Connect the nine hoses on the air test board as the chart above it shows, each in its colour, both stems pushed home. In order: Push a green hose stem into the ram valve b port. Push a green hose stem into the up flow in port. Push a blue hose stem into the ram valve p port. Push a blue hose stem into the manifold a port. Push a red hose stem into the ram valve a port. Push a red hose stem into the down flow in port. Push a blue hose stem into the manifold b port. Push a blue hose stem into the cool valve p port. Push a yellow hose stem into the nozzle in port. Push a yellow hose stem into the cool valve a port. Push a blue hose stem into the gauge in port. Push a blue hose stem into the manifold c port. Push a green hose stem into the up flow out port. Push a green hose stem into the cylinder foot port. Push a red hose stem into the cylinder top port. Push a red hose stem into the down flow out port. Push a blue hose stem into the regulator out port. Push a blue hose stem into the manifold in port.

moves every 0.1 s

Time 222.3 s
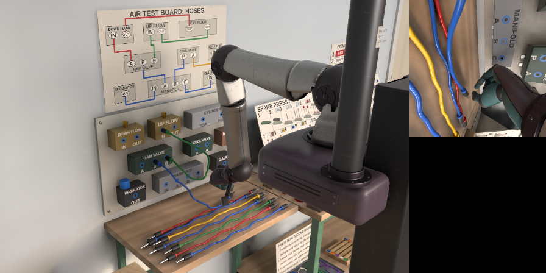C520 R521675594534571562412500548000t516536622i516557624m506543573r490540565l478539558e519550537

R507515494t500494502i499507502m500500501r500500501l501500501
R506515495500499500500t499493502m500500501
R503513497l500500501
R502510499l500500501
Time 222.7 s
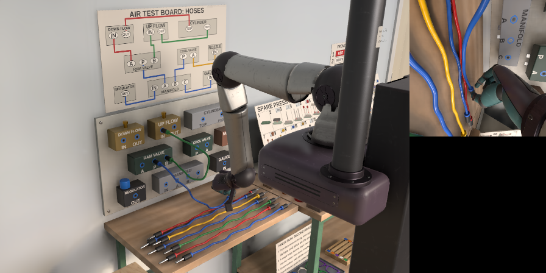C520 R523680593533571562412500547006t515532624i515563625m506543574r490540566l479539559e519555538

hold
hold
hold
R501500499
